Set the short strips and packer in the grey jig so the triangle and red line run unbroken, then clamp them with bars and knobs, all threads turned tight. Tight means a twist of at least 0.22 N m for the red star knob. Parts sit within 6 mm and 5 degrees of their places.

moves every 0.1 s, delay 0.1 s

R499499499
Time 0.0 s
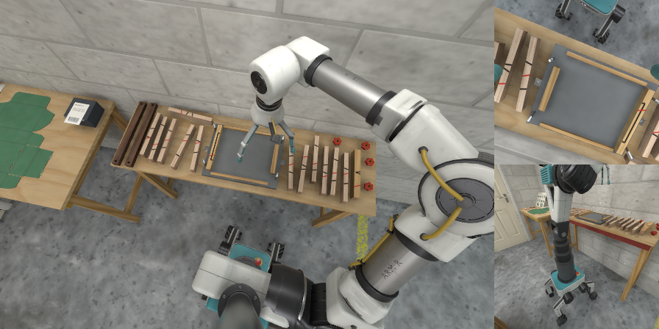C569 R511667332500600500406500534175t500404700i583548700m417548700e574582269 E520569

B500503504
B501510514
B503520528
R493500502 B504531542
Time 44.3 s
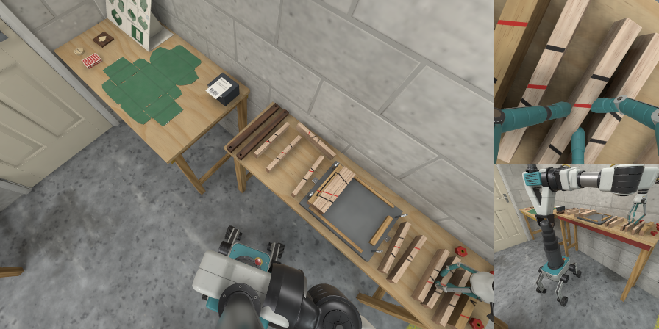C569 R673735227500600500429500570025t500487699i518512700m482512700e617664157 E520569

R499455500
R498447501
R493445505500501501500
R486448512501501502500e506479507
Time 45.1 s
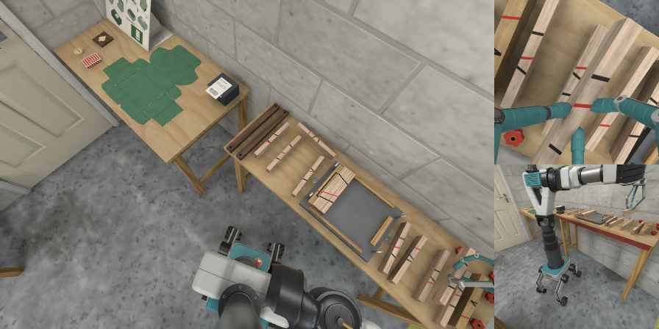C569 R664709237497600502429496570025t500487699i518512700m482512700e620655160 E520569

R451498546504500507500
R451499546504500507500
R451499546504499506500e514505522
R451499546504499506500
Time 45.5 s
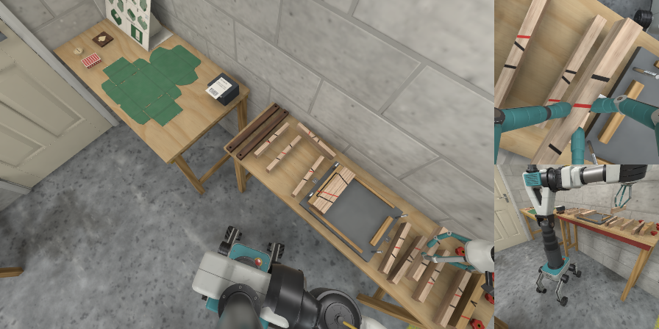C569 R645708255488599507429487570025t500487699i518512700m482512700e625654168 E520569

R451498546504500506500
R451498546504500506500
R451498546504500506500
R451499546504499506500
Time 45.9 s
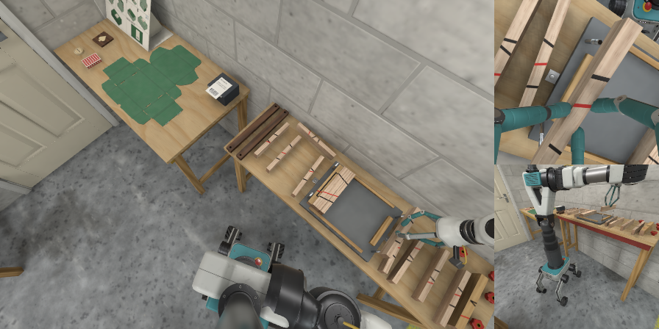C569 R627709272482598511430479569025t500487699i518512700m482512700e631655178 E520569

R451499545504499507500
R451499545504500506500
R452501544504500506500
R454506542504500505500
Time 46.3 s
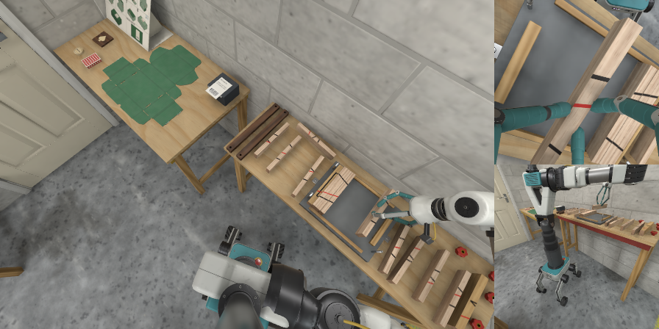C569 R610709289475596515432472567025t500487699i518512700m482512700e636656191 E520569

R462518534503500505500
R471528524
R482532513
R489529506
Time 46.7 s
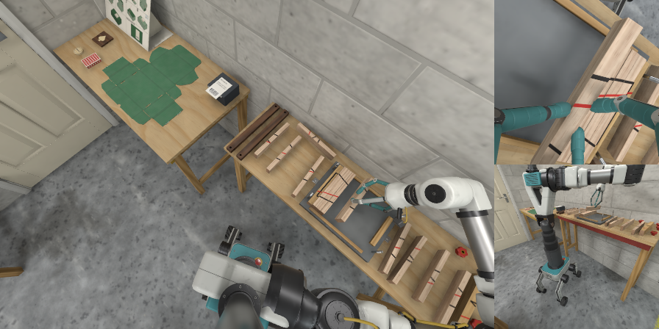C569 R600716298471594517433467566025t500487699i518512700m482512700e638658199 E520569

R494519502
R497509500
hold
hold
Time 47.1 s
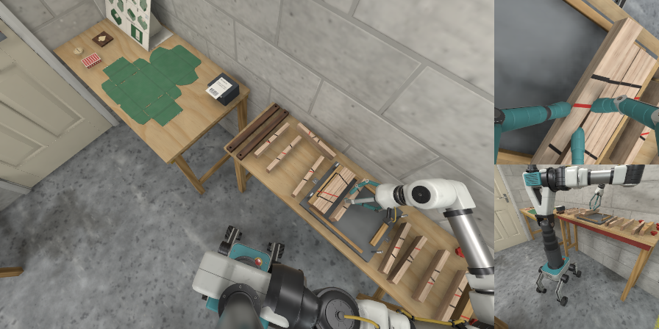C569 R598723300471594517433467566025t500487699i518512700m482512700e638659200 E520569

hold
R497506501505500502500
R496513503508501504500
R497515503507501504500
R498511503
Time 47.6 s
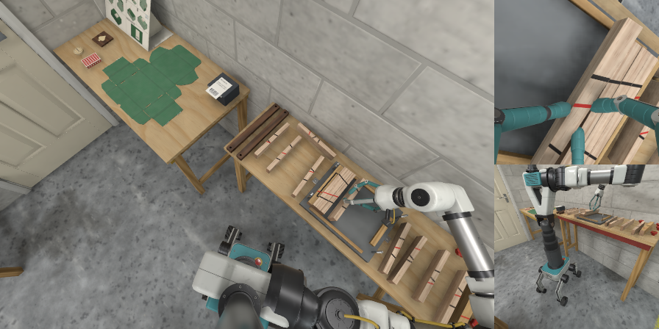C569 R598725300469593521434463565024t500487699i518512700m482512700e638659198 E520569

R499506504
R500502504
R499501501502500499500
R498501499503500498500
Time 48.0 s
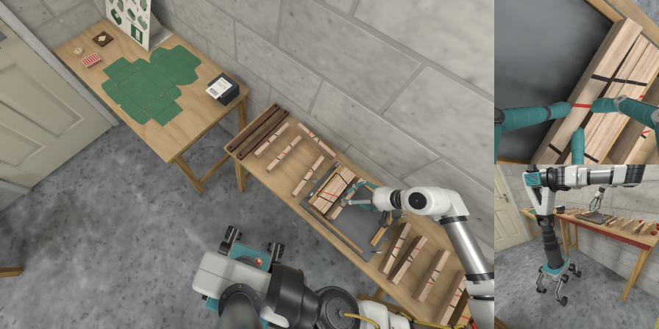C569 R597728302467591524435459564024t500487699i518512700m482512700e637659197 E520569

R497503498504500497500
R496503498504500496500
R495503499
R495502500502500498500
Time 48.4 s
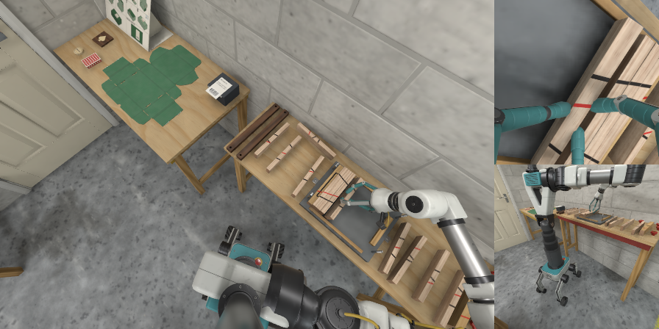C569 R597730302470591528434459562024t500487699i518512700m482512700e637659195 E520569

R495501501
hold
R497499500
R498499500
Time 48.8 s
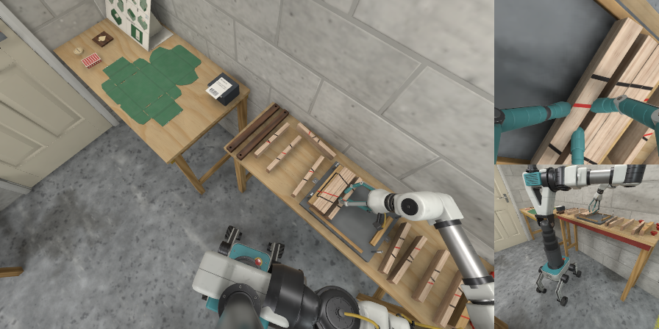C569 R596731303471591530433459562024t500487699i518512700m482512700e637659195 E520569

R498499500
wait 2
Rt500523491i499498499m501498499
Rt500508498i500499500m500499500
Rt500499500i500499500m500499500
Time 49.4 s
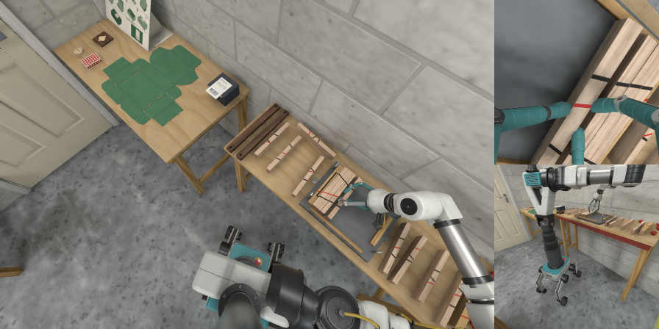C569 R596731303471591529433459562025t500488699i518513700m482513700e637659195 E520569

Rt500496501i501496500m499497500
R498497499t500497500i502498500m498498500
R498496499t500498500i502500500m497500500
R498493500t500494500i505501500m496501500
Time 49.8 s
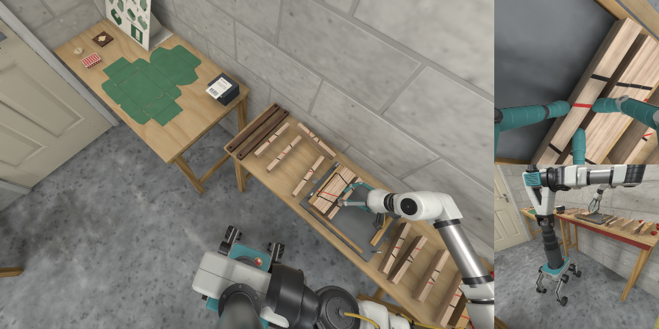C569 R596731303471591530433459562029t500484699i519514700m481514701e637659195 E520569

R498489501t500492500i504500499m498500499
R498479500t500494500i501499499m500499499
R496470502499500499500m502498499
R483468513497500497500i498498500
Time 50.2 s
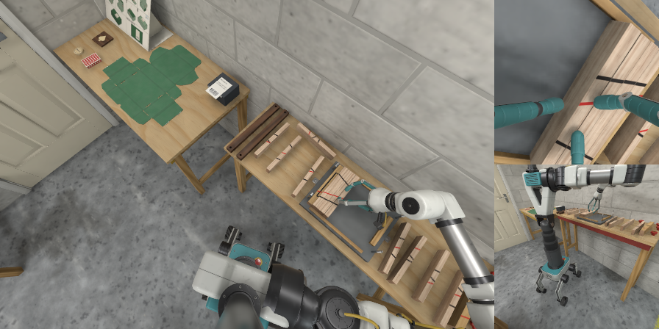C569 R596727303471591530433459562038t500476699i524514699m478514700e637659195 E520569

R468474528495500495500i497498500m501498500e509501556
R455484540493500493500e509500578
R450492546492500492500
R447496546492500492500
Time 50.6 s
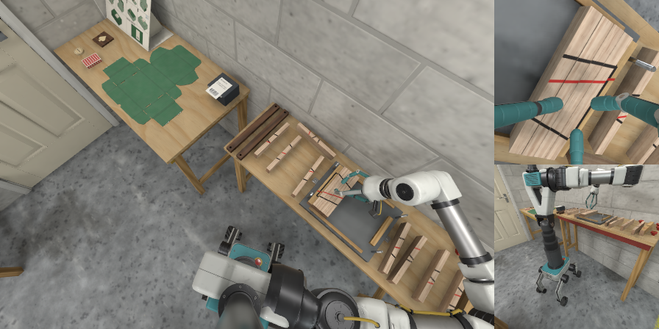C569 R585718312477594524431467564035t500476699i520512699m479512700e639658220 E520569

R446498547493501493500
R446498547493501493500
R448498545494500493500
R456498538495500494500
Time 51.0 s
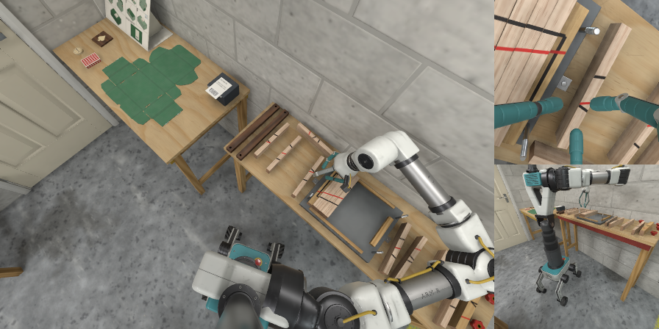C569 R568718328485598514429479567034t500476699i520512699m479512700e633657254 E520569

R465499529496500495500e474491551
R471499523497500496500e477466536
R474499521497500497500e475446530
R469498528496500496500e463437537
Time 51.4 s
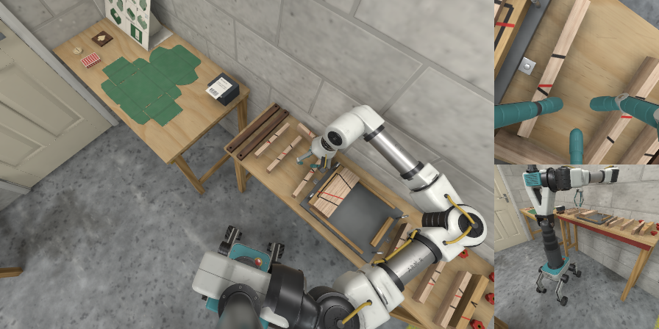C569 R557718337491599509428487568034t500476699i520512699m479512700e626653268 E520569

R462499536495501494500e449449548
R458508540495500494500e444472552
R461520535495500495500e450495546
R473530523497500497500e466511533
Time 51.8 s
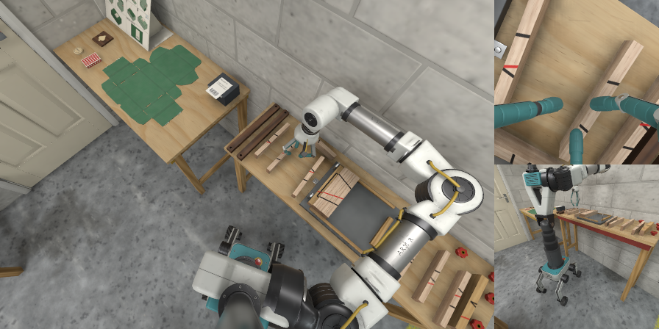C569 R546719349497600503428496569034t500476699i520512699m479512700e609634284 E520569

R486532511499500498500e481512519
R494524504
R498512500
hold
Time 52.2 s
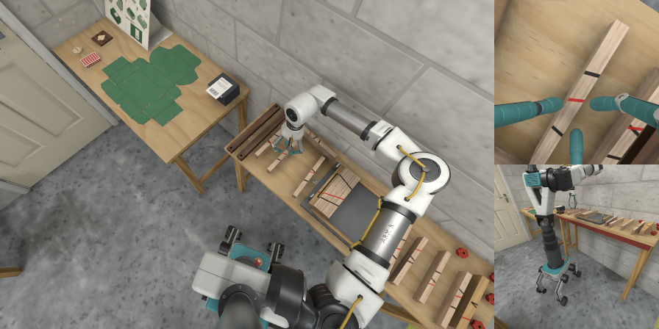C569 R540729354500600499427501569034t500476699i520512699m479512700e600636292 E520569

hold
hold
R499504498
R499509498e499501501
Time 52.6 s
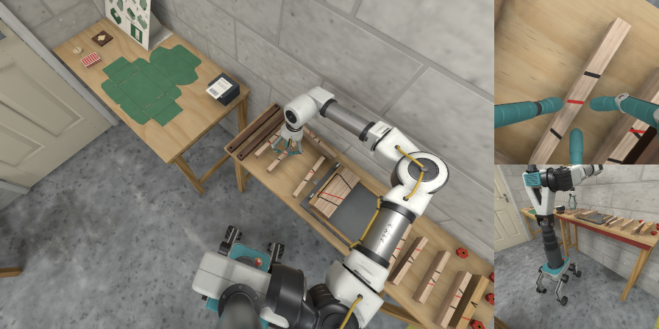C569 R540730354500600500427500569034t500476699i520512699m479512700e600637293 E520569

R499512499
R499511500
R498507499
hold
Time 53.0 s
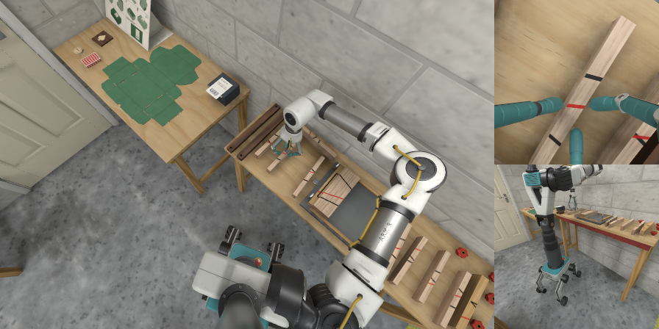C569 R540735354500600500427500569034t500476699i520512699m479512700e600638293 E520569

hold
hold
R499499500
Rt500513500i497498500m504498500
Rt500518498
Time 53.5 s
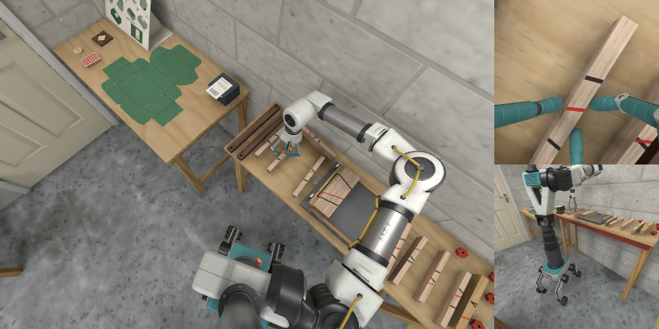C569 R540735354500600500427500569034t500477699i520512699m479512700e600638293 E520569

Rt500519497
Rt500522493i497496500m503497499
Rt500524491i496492499m504492498
Rt500526489i495486498m505487497
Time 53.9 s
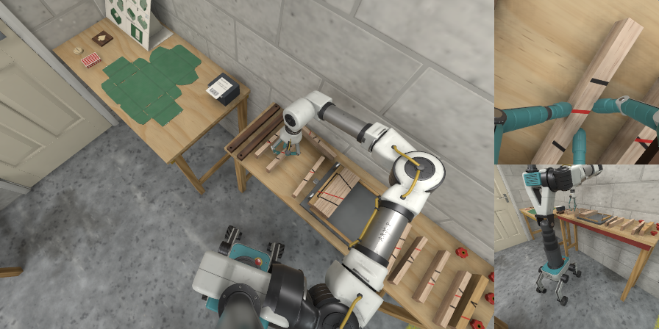C569 R540735355500600500427500569027t500489699i519515700m481515701e600638293 E520569

Rt500526489i493479496m506480495
Rt500526489i492473494m507474493
Rt500526488i489472492m509473492
hold
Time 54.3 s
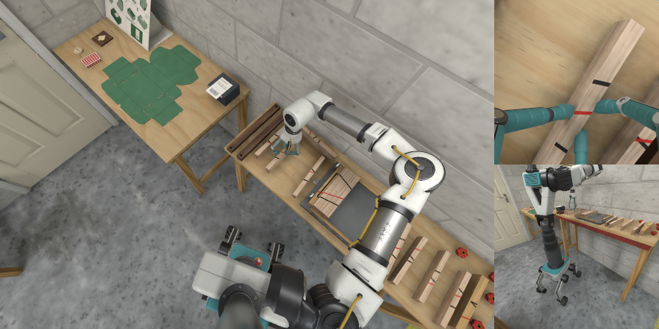C569 R540735355500600500427500569025t500491698i518516701m482516700e600638293 E520569

hold
hold
R499485499
R499471499
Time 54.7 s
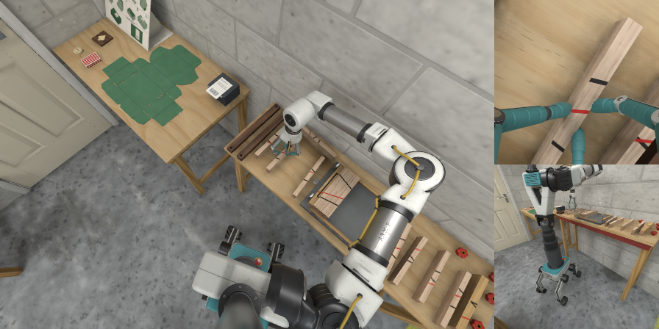C569 R540735354500600500427500569025t500488699i518513700m482513699e600638293 E520569

R498456499
R499449498
R504446495
R511448489501500502500
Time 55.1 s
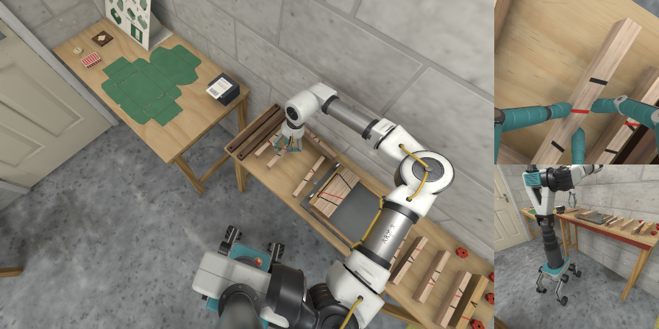C569 R540723354500600500427500569025t500488699i518513700m482513699e600632291 E520569

R524462476502500504500
R537477464504501506500
R547491456504501507500e556504440
R550496454505500507500
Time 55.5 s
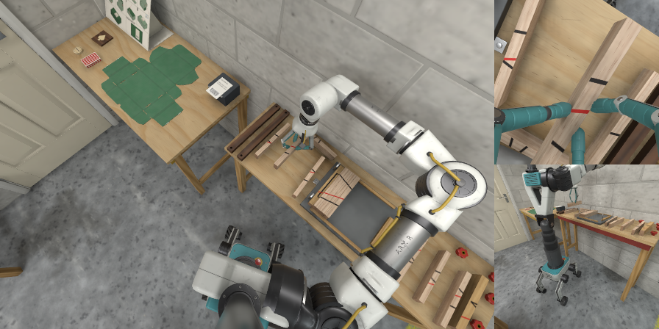C569 R547709348496600503428495569025t500488699i518513700m482513699e611627280 E520569

R549498453504500507500
R548499453504500507500
R549500453504500507500
R549499453505500507500
